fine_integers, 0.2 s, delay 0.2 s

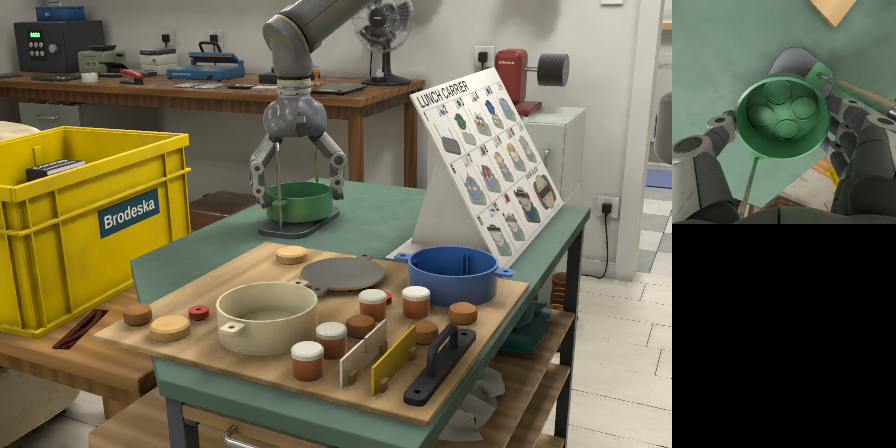R 788 -74 64, 0 1 -100, 82 58 0, 116, tips 0 -72 176, 30 60 178, 0 67 178, -30 60 178. Base. Camera 59 1044 415, 48 -83 -30, -87 -50 -2
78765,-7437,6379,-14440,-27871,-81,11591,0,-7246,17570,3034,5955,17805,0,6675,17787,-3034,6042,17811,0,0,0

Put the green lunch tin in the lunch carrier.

78746,-7408,5311,-14446,-27908,-102,10112,0,-4968,17654,3034,4945,17808,0,5128,17885,-3034,5047,17812,0,0,-1
